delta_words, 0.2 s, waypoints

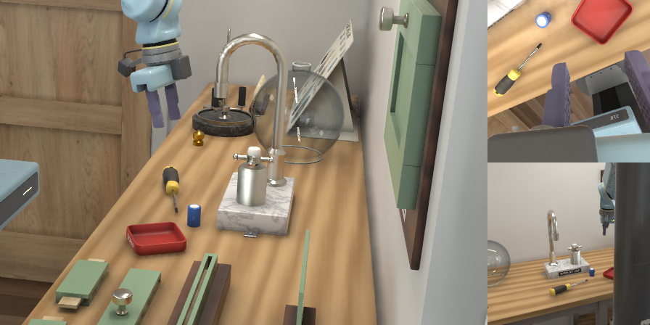R -101 347 1289, 22 97 -7, -42 3 -91, 44. Base. Camera 1415, 2 32 95, 100 -6 0

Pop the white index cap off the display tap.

R right 42 down 9 away 45 tipnear 3 ccw 9 tipright 3 B500500500
